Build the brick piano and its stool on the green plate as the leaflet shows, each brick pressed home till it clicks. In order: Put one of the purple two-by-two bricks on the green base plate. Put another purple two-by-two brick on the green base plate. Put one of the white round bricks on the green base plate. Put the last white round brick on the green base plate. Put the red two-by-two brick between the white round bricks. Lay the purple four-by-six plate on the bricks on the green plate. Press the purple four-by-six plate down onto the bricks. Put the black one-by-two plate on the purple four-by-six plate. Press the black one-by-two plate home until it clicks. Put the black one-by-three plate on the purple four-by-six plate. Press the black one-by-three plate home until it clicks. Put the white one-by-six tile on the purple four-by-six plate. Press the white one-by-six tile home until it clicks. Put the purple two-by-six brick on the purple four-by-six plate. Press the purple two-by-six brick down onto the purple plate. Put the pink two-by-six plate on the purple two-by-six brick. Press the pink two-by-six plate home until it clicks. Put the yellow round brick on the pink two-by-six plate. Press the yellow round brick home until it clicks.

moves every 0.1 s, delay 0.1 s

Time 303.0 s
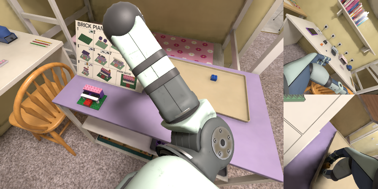C553 R525639374500600500551500586022t513522604i520556605m505557605r491534555e491531323 L373579260484492598594469512081t513510603i518411604m503411605r489410602e403523183 E453553

Rt500503500i500496500m500496500
Rt500503500i500496500m500496500
Rt500503500i500496500m500496500
Rt500503500i500496500m500496500
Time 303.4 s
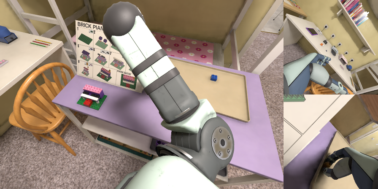C553 R525639374500600500551500586014t513525604i520552605m505552605r491534555e491531323 L373579260484492598594469512081t513510603i518411604m503411605r489410602e403523183 E453553

Rt500499500i500499500m500496500
Ri500501500m500496500
Rm500496500
Rm500495500
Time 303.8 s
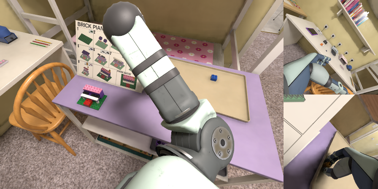C553 R525638374500600500551500586012t513525604i520551605m505548605r491534555e491531323 L373579260484492598594469512081t513510603i518411604m503411605r489410602e403523183 E453553

Rm500495500
Rt500503499i499498499m500499499
Rt500507499i499496499r500500498
Rt500506499i500497499
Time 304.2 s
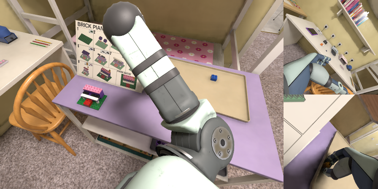C553 R525638374500600500551500586011t513525604i520551605m505545605r491534555e491531323 L373579260484492598594469512081t513510603i518411604m503411605r489410602e403523183 E453553

Ri500498500m500499499r500500498
Rt500505499i500497499m500497499r500500498
Ri499496499r500500498
Rt501505499r500500498
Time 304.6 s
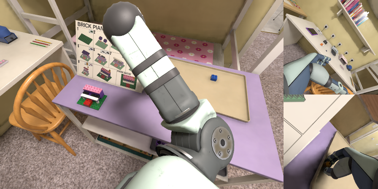C553 R525638374500600500551500586009t513526604i520550605m506545605r491534552e491531323 L373579260484492598594469512081t513510603i518411604m503411605r489410602e403523183 E453553

Rt501506498i499496499r500500498
R501498499t501507498r500500498
R501495499r500501498
R501489499
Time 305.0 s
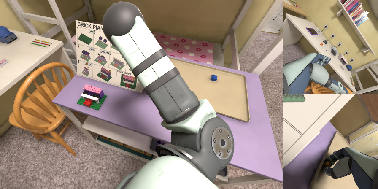C553 R525638374500600500551500586008t513527604i520550605m506545605r491534550e491531323 L373579260484492598594469512081t513510603i518411604m503411605r489410602e403523183 E453553

R500482499
R500472498500498500500
R499460498500495500500
R498451496500493500500
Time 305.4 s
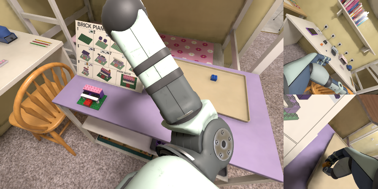C553 R525631374500600500550500587008t513527604i520550605m506545605r491535549e493524318 L373579260484492598594469512081t513510603i518411604m503411605r489410602e404523183 E453553

R495448494500492500500
R486454488499491500500
R474467479499490500500
R464481472500489500500
